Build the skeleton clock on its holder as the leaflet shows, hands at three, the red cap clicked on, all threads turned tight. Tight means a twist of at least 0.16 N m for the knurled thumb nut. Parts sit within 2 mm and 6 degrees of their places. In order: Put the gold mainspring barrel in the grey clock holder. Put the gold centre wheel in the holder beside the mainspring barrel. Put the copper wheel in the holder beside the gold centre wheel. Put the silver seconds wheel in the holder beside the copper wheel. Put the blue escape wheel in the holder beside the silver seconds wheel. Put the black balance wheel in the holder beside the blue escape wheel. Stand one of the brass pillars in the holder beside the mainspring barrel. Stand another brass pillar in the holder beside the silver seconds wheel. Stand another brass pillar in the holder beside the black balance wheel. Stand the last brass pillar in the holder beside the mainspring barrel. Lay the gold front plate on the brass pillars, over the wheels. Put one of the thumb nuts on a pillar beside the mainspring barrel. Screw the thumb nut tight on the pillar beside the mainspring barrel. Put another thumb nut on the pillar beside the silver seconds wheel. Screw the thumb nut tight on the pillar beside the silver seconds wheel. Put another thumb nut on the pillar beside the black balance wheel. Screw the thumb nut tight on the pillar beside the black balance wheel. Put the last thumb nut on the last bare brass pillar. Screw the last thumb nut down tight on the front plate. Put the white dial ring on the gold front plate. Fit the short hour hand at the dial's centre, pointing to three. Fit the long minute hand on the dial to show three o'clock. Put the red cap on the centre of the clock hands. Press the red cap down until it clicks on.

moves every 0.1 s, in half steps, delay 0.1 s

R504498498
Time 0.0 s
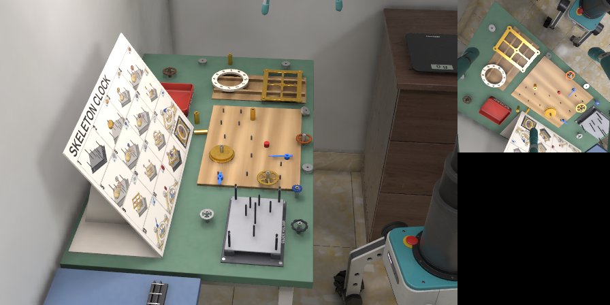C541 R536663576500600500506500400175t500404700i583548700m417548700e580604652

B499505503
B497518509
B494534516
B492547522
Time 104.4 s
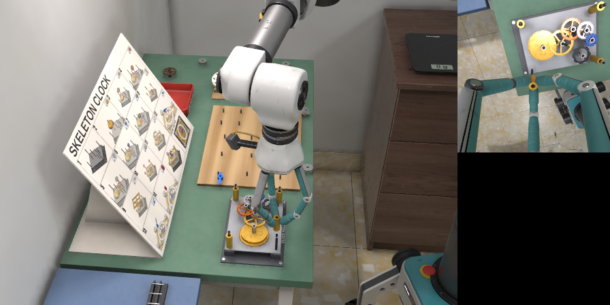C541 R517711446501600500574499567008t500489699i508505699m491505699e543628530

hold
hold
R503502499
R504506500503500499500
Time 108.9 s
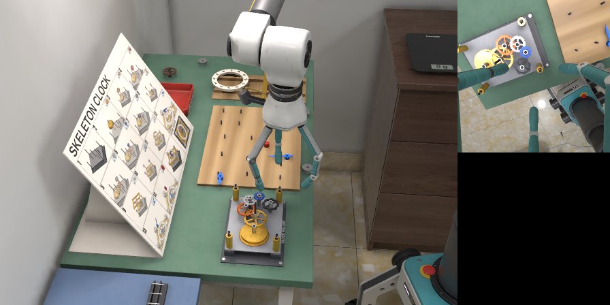C541 R521710478500600500585500552092t500447700i545526700m455526700e541624563

R526522659501528498500e541504647
R525522661501528498500m499501500
R528522660501526498500
R527520662501526498500
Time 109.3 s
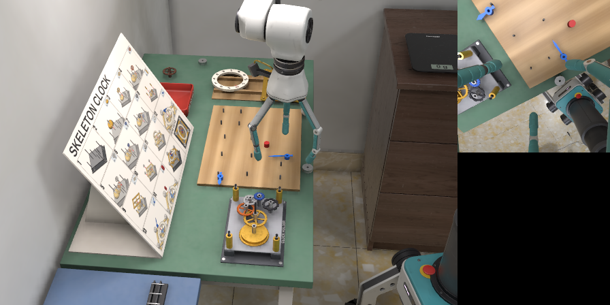C541 R525714505500600500593500538109t500439700i553530700m447530700e548624589

R525520661501526498500
R525522661503528499500e593516632
R525522661502528501500
R525522661502528501500
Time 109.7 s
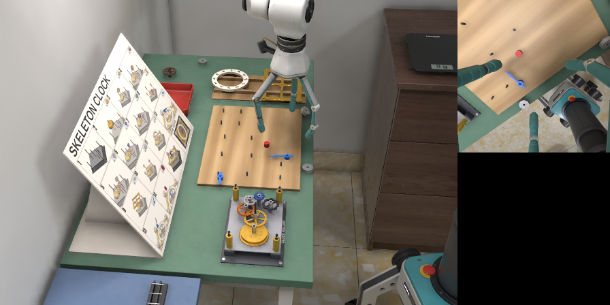C541 R529718532500600500597500524109t500439700i553530700m447530700e561628613

R525522661500528500500
R525522661501528498500
R526522659501528498500
R527520655501526498500
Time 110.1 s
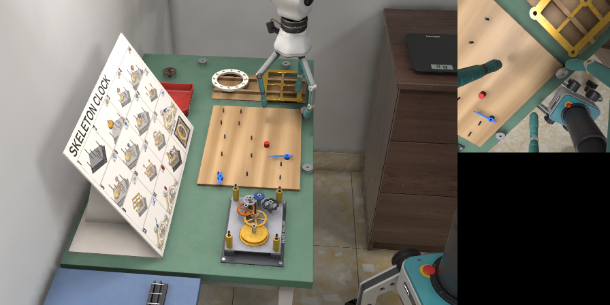C541 R532722558500600499600500508109t500439700i553530700m447530700e580632632

R523518638502524501500
R520514620502520501500
R514510588502516501500
R510506560
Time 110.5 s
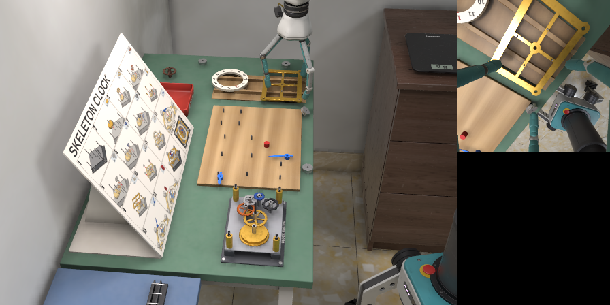C541 R536725582500600499600500494109t500439700i553530700m447530700e600638643

R506502532
R503500514
hold
R501498498500502500500
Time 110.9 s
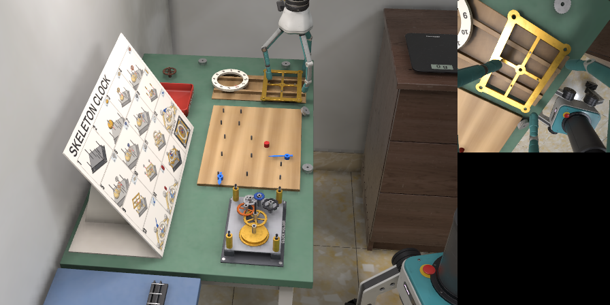C541 R537726590500600499599500489109t500439700i553530700m447530700e606639645

hold
hold
hold
hold
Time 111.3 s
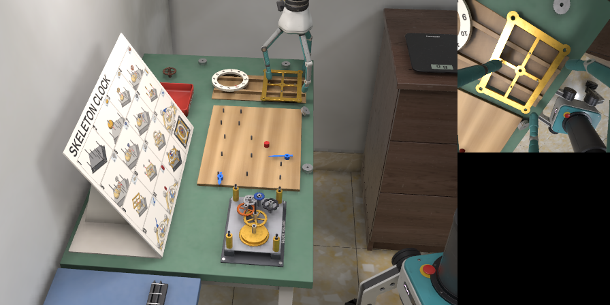C541 R537727590500600499599500489109t500439700i553530700m447530700e606639645

Rt500484500
Rt500491501
Rt500492501
Rt500493501
hold
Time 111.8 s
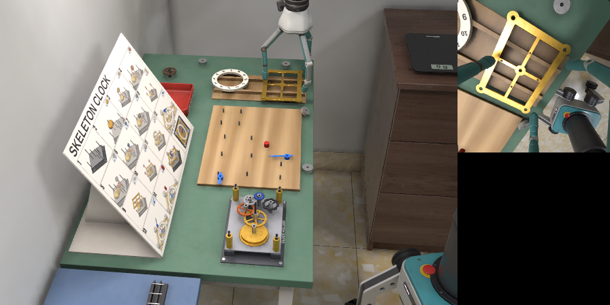C541 R537727590500600499599500489116t500429701i553530700m447530700e606639645

Rt500491500
Rt500491500
Rt500491500
Rt500491499
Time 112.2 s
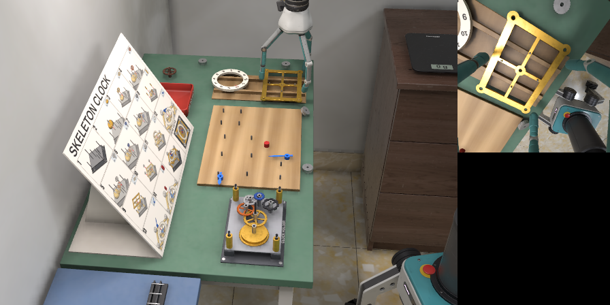C541 R537727590500600499599500489124t500417701i553530700m447530700e606639645

Rt500491498
hold
Rt500496499
hold
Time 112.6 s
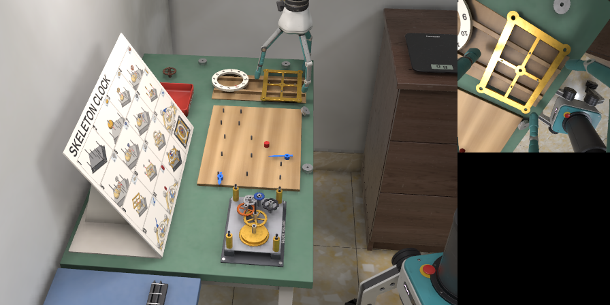C541 R537727590500600499599500489132t500405700i553530700m447530700e606639645

hold
R506506499
R507514500502498501500
R507524500
R504528500
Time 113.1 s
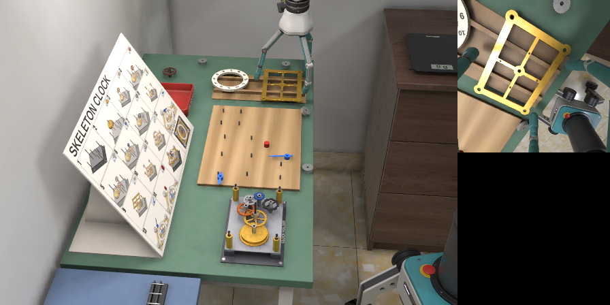C541 R538728591500600500599500489133t500404699i553530700m447530700e606639645

R503526499
R503522499
hold
hold
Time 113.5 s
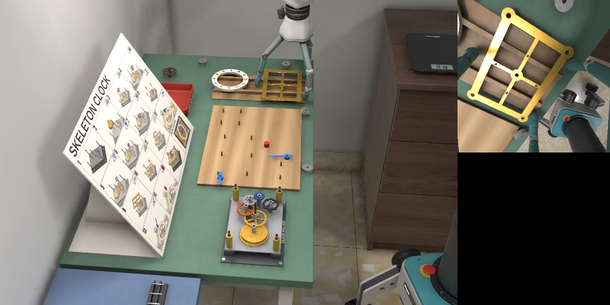C541 R538733591500600500599500489133t500404699i553530700m447530700e606640645

R502500497500500500500
hold
hold
hold
Rt500504500
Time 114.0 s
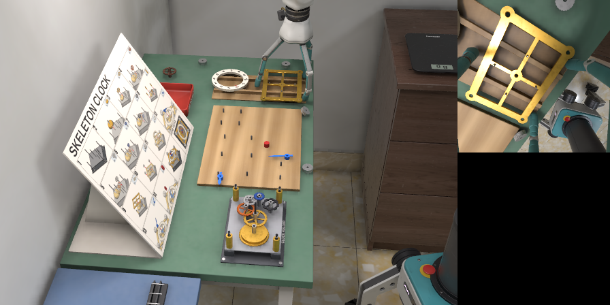C541 R538733591500600500599500489133t500404699i553530700m447530700e605640645

hold
Rt500504500
Rt500506500
Rt500507500
Rt500507500
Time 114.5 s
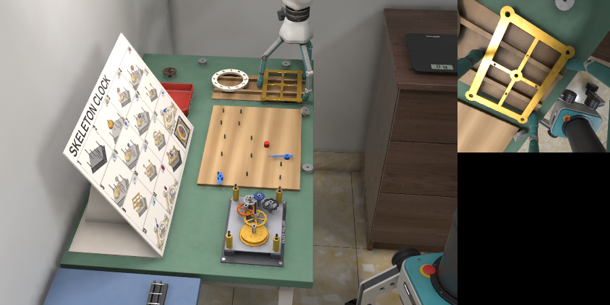C541 R538733591500600500599500489128t500411700i553530700m447530700e605640645

Rt500509500
Rt500509500
Rt500510500
Rt500513501
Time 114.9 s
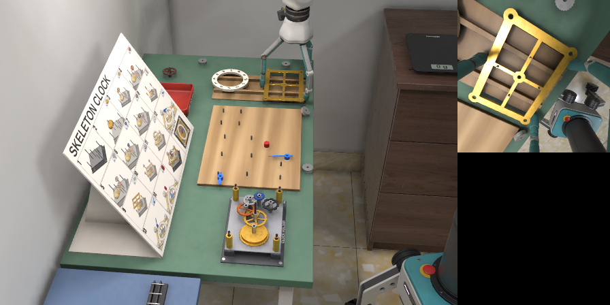C541 R538733591500600500599500489124t500419699i553532700m447532700e605640645

Rt500516501
Rt500518502
Rt500519502i499496500
Rt500518503
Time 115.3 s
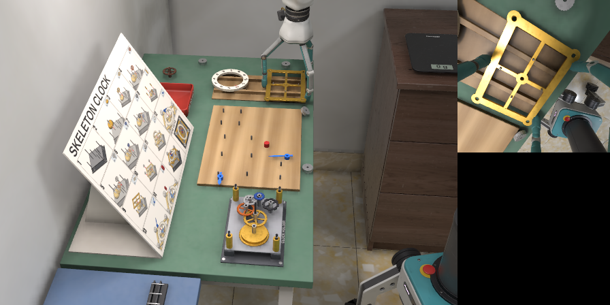C541 R538733591500600500599500489124t500425699i553536700m447536699e605640645

R501488498
R501476498
R499460483
R494448456
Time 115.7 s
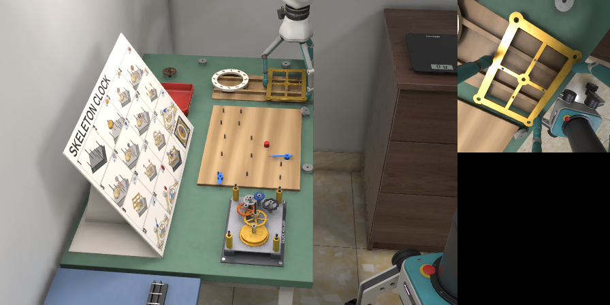C541 R538732591500600500599500489124t500427700i553538699m447538699e605640645

R488446420e441476478
R479454386e409466461
R475464360
R472470347
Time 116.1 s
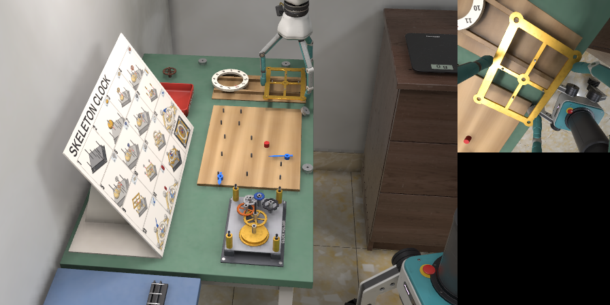C541 R535724578500600500599500489124t500427700i553538699m447538699e598637642

R472476340
R472478340e375472405
R472478340e384470398
R472478340
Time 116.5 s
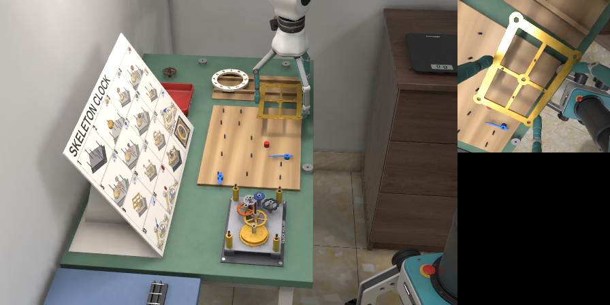C541 R530721552500600500599500489124t500427700i553539699m447538699e576631629

R472476340
R472478340
R472478340e418486374
R472478340499502502500e426486368
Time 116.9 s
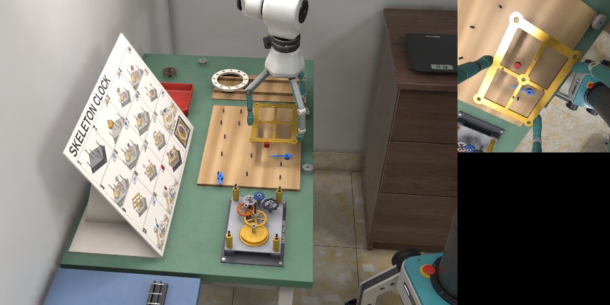C541 R525717526501600500599499489124t500427700i553538699m447538699e558627609

R472478340e435488361
R472478340e445492360
R471478341
R472478340
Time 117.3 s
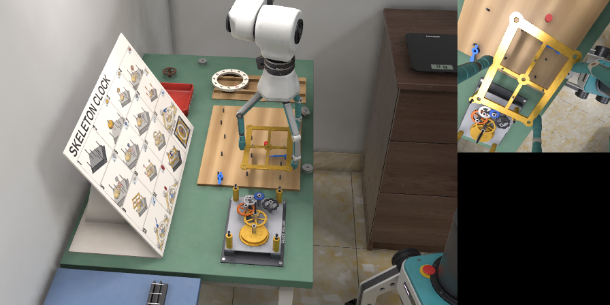C541 R520714500501600501599500489124t500427700i553539699m447538699e546624586

R473478345
R475480353
R479486374
R485494399
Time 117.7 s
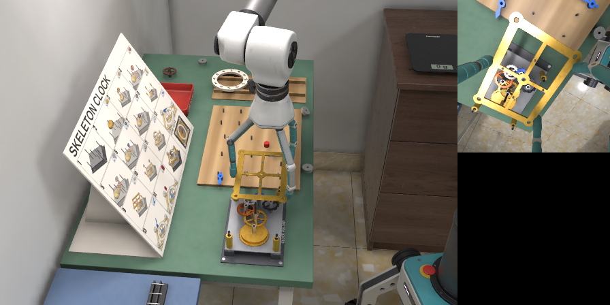C541 R515711475501600501599499488124t500427700i553539699m447538699e541625562

R488506427
R493518451
R496522472
hold
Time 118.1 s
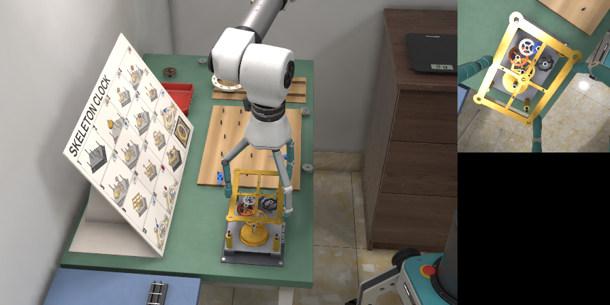C541 R513713463500600500599500489124t500427700i553539699m447538699e541627548

hold
hold
R503498499
hold
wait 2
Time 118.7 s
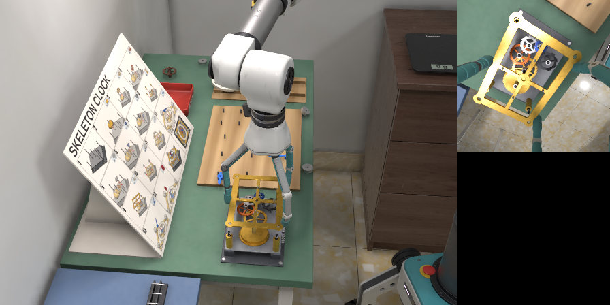C541 R512715462500600500599500489124t500427700i553539699m447538699e541628546

R500500500
R498504499501500503500
R497508501
R498510499
R501512498
R501514498
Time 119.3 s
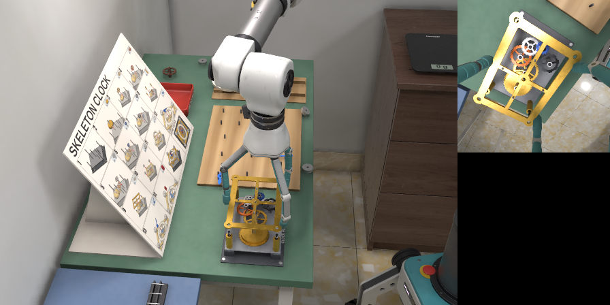C541 R512716463499600500599501489124t500427700i553539699m447538699e540629546

R503516499
R503516499
R503516499
R503516499
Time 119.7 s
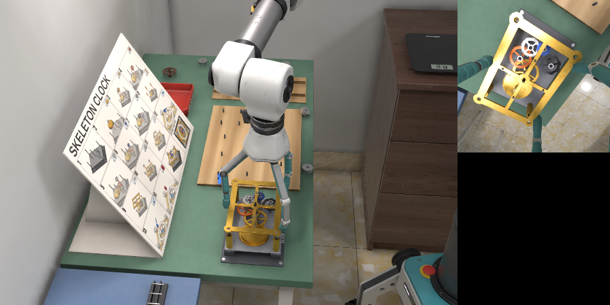C541 R512719463499600500599501489124t500427700i553539699m447538699e540630546

R504516498
R503514499
R501510498
hold
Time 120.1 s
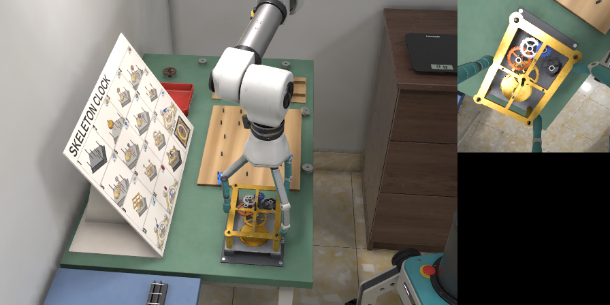C541 R512722463499600500599501489124t500427700i553539699m447539699e540632546

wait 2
Rt500498499i500496500m500496500
Rt500499500i500499500m500499500
Ri501501500m499500500
R501498498500500500500t500500501i502501500m498501500
Rt500499500i503501500m497501500
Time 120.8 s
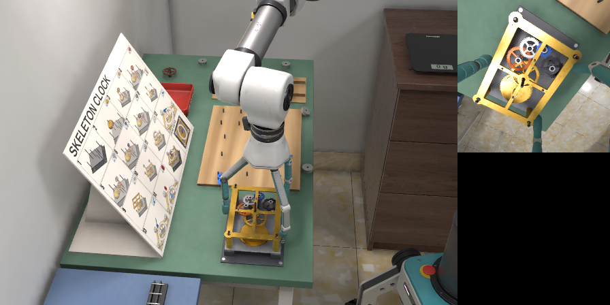C541 R512723463499600500599501489126t500425700i553539699m447539699e540632546

Rt500498500i503501500m497501500
Rt500492500i514504500m486504500
Rt500486500i518504500m482505500
Rt500484500i519505500m481505500
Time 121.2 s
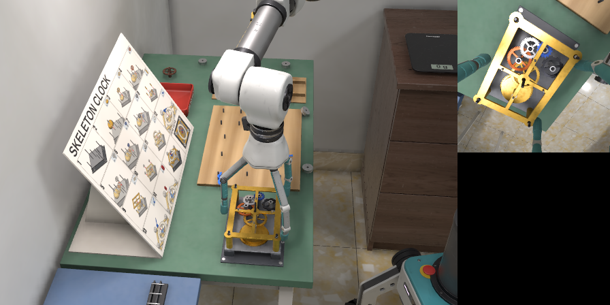C541 R512723463499600500599501489143t500419700i563543700m437543699e540633546

Rt500491500i511502500m488502500
R503498499t500498499
Rt500503499m499499500
R503494499
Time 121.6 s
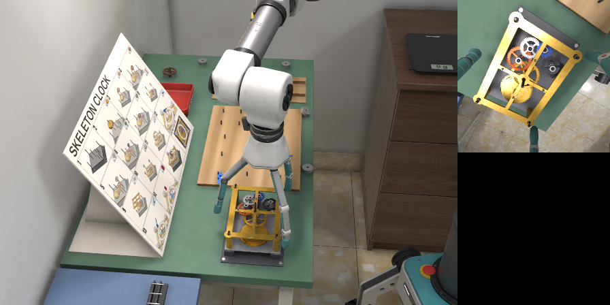C541 R512723463499600500599501489170t500408700i578546699m421546699e540633546

R503486499
R503474499
R503460499
R502450497
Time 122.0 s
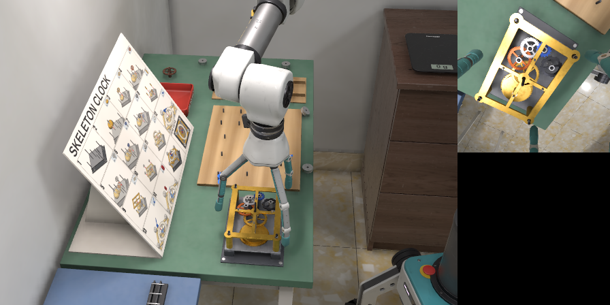C541 R512721463499600500599501489168t500410699i578546699m422545699e540632546

R504448498
R504456498
R503472499
hold
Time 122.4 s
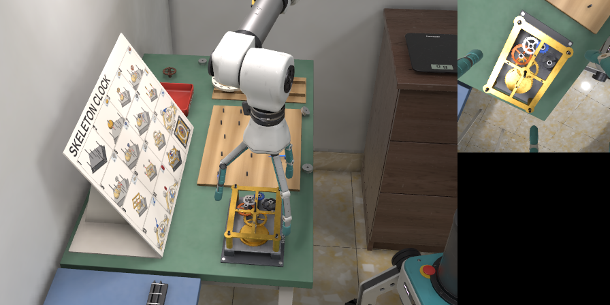C541 R512713463499600500599501489168t500410699i578546699m422545699e541628546

hold
hold
R500500512t500504500i498498500m503498500
R496502530t500510500i493495500m508495500
R488504558t500513500i490494500m511494500
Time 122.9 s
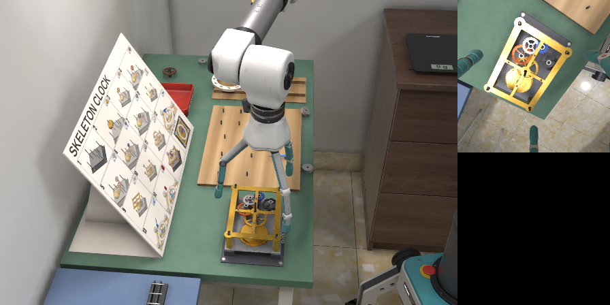C541 R512712463499600500599501489167t500411699i578545699m423545699e541627547

R481506585t500513500i490494500m511494500e499500574
R476510612t500513500i490494500m511494500e503498598
R471512635t500513500i490494500m511493500
R470512648t500513500i490494500m511493500
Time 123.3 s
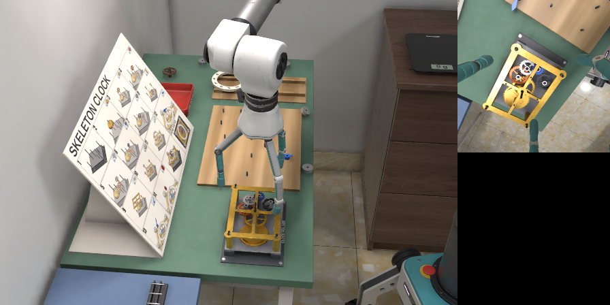C541 R509714475499600500599501489135t500428699i565538700m436537699e541627558

R469512654t500513500i490494500m511494500
R469514654501498498500t500513500i490494500m511494500
R469514654t500513500i490494500m511494500
R469514654t500513500i490494500m511494500
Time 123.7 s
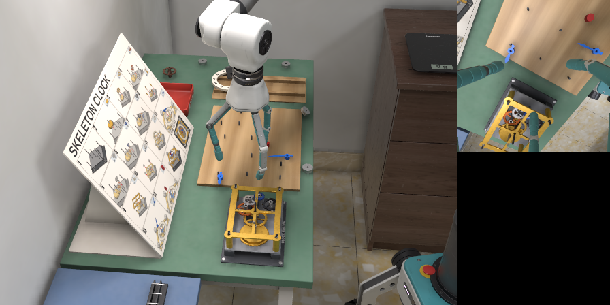C541 R503716500499600499599501489102t500445699i552530699m451529699e544628578

R467514656t500512500i490494500m510494500e540508602
R469514654t500512500i490494500m510494500
R469514654t500512500i490494500m510494500
R469514654t500512500i489494500m510494500
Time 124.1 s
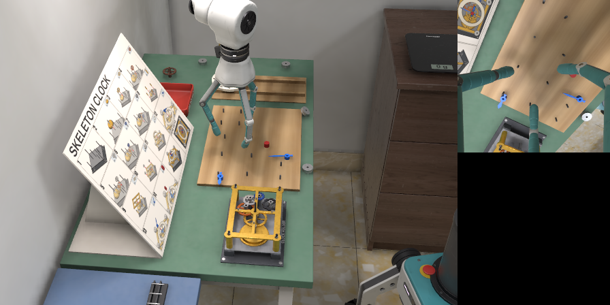C541 R498719525500600500599500490072t500461699i540523700m464521699e550629596

R467514656t500510500i489494500m510494500
R466512655t500504500i489494500m509495500
R466512655t500502500i495498500m504497500
R469514654i495497500m503498500
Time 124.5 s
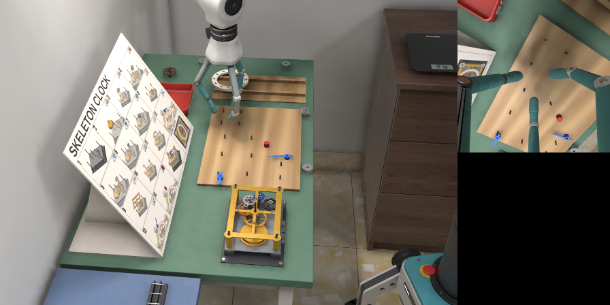C541 R492722551500600500599500490044t500474699i526515700m476514699e558632610

R469514654t500504499i497498499m503498499e536516545
R467514656t500509498i490494497m510494497e529516537
R467512656t500501500i498499500m502499500e523514528
R467512656t500497501i502501501m497502501e518516520
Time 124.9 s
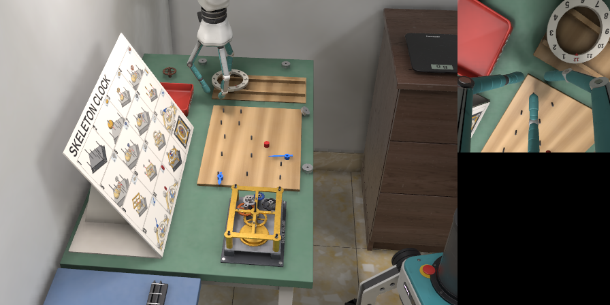C541 R486724577500600500599500490032t500478698i520512698m481511698e564635618

R469512654500498500500
R470512653
R470514648
R473510631502500501500
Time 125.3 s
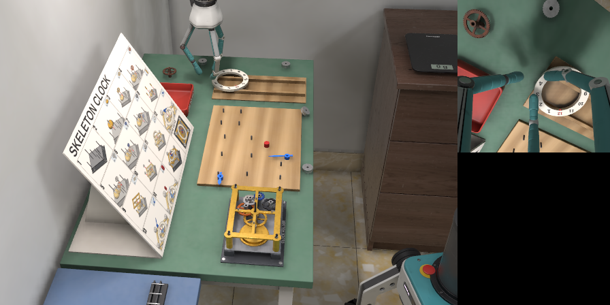C541 R481727602500600499600500490037t500476699i521512699m479512699e567637621

R478508609
R485504578
R491502553
R497500528
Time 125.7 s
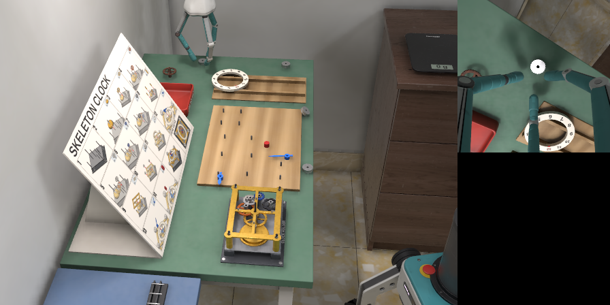C541 R476729622501600499600499490037t500476699i522512699m478512699e565641619

hold
hold
hold
hold
hold
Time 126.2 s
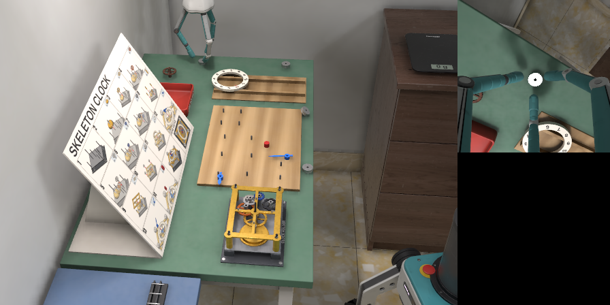C541 R475730626500600500600500490037t500476699i522512699m478512699e564641618

R506506499
R507516500
R509524501
R507524500
R506516499
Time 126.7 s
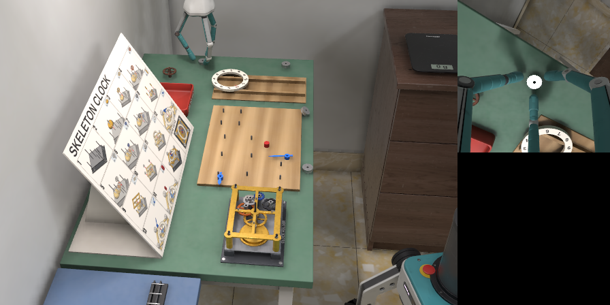C541 R476732626500600500600500490037t500476699i522512699m478512699e564642618

hold
hold
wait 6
Rt500505500i495497500m504498500
Rt500510500i491495500m509495500
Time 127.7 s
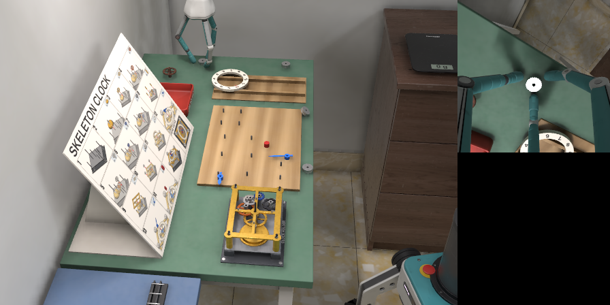C541 R476734627500600500600500490037t500476699i522512699m478512699e564644618

Rt500504499i494496498m506497498
Rt500500501i499500500m500500501
Rt500501500i498499500m502499500
Rt500510498i488494497m511493497
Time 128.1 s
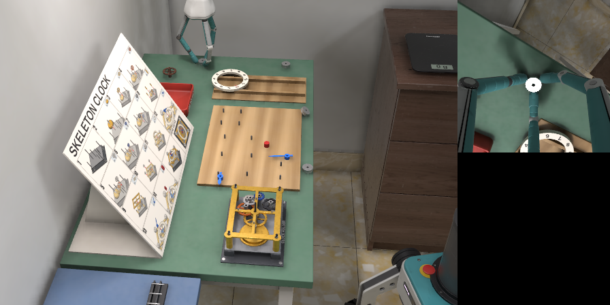C541 R476734627500600500600500490024t500481699i515509698m484509698e564644618

Rt500517494i479488492m521488492
Rt500519493i477487490m524486490
R506488494500498500500
R505478491500496500500t500516494m524486489
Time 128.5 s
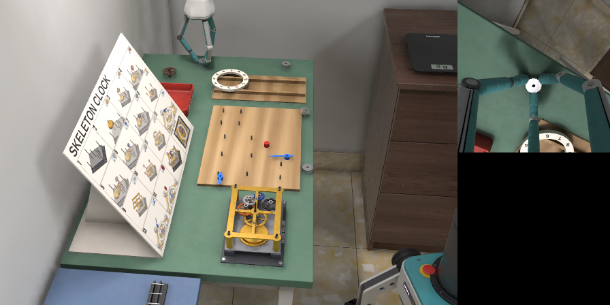C541 R476734627500600500600500490018t500485698i513507699m486509699e564644618

R505468473500484500500
R507464443500468500500
R511464406500446500500
R515464373500426500500
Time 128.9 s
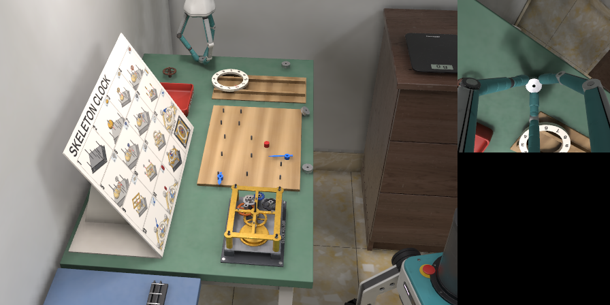C541 R476731623500600500600500498018t500486698i513507699m486509699e565642619

R514464351500410500500
R514466340500404500500t500515495i477489490m523485489e482476480
R514466335500400500500
R515466333500400500500
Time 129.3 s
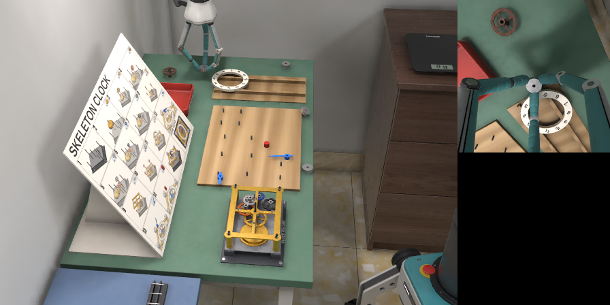C541 R478726601500600500591500542018t500486698i513507699m486509699e565638619

R517466335500400500500
R517466335498400499500
R517468335498400499500
R516468336498400499500
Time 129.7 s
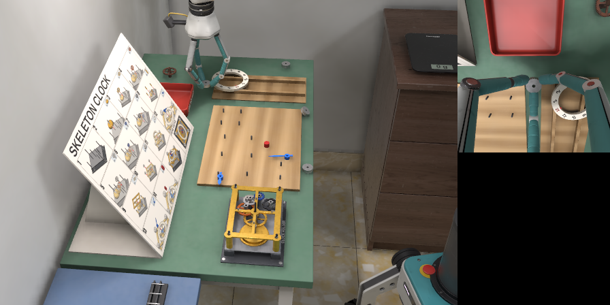C541 R480721575499600501554500584018t500486698i512508698m485508699e560634613

R517470335498400499500e453488427
R517474335500400500500
R518478333500400500500
R520482334500400500500
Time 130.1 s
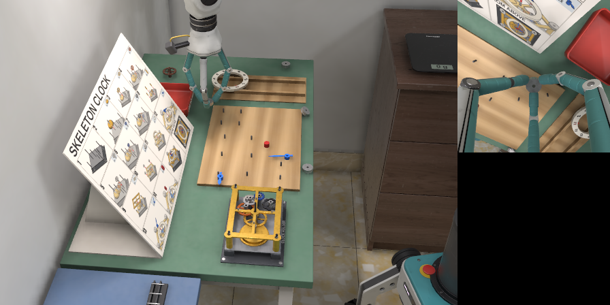C541 R482716548500600500500500600018t500486698i512508698m485508699e553632601

R521484332498400499500
R523488333498400499500
R523492333497400501500
R524494334499400502500
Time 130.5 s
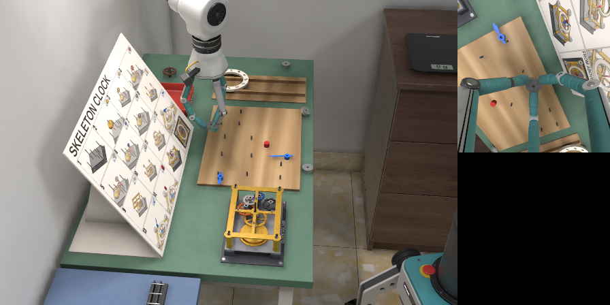C541 R485714521500600500446500584018t500486698i512508698m485508699e545631585

R524496334499398502500e473506376
R525496333499398502500e478504367
R525498333499400502500i477490490m524487489
R525498333499400502500
